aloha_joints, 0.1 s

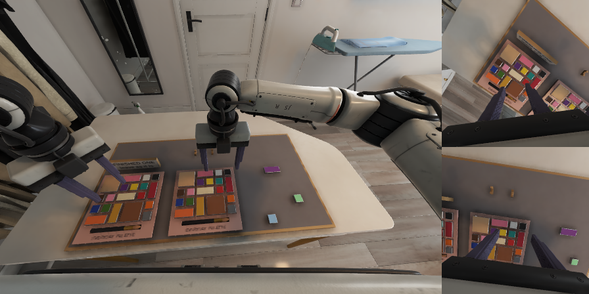R joints 84 15 -85 99 -95 94 -101, 409 -2 899, 1 1 -100, 8 -100 -1, 88. L joints 126 75 -123 134 -82 86 -74, 317 300 934, 0 0 -100, 76 -65 0, 55. Torso joints 339. Base. Head 0 50. Camera 147 0 1304, 64 0 -77, 0 -100 0
[2.206, 1.317, -2.143, 2.341, -1.431, 1.500, -1.299, 0.43, 1.472, 0.254, -1.478, 1.721, -1.662, 1.642, -1.758, 0.69, 0.339, 0.000, 0.000, 0.000, 0.001, 0.871]

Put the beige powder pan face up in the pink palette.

[2.206, 1.316, -2.143, 2.341, -1.431, 1.500, -1.297, 0.43, 1.494, 0.418, -1.449, 1.819, -1.618, 1.674, -1.824, 0.69, 0.339, 0.000, 0.000, 0.000, 0.000, 0.871]
